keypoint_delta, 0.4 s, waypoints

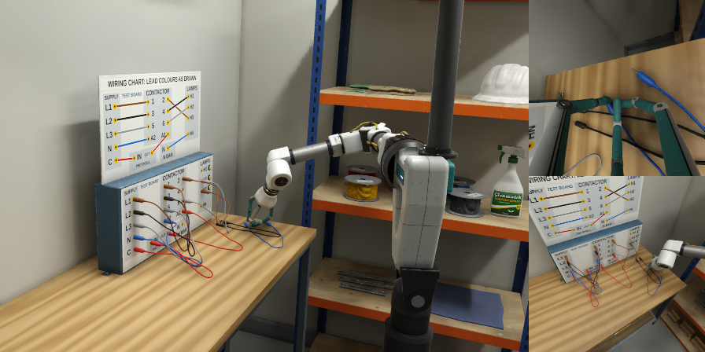R -22 663 1896, -32 82 48, 46 58 -68, 15, tips 0 -20 199, 6 4 196, 13 -6 186. Base. Camera 1525, 1 24 97, 100 -5 0

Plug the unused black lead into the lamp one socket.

R500500500492489513509511487t500499500i522514505m469517513 B500500500
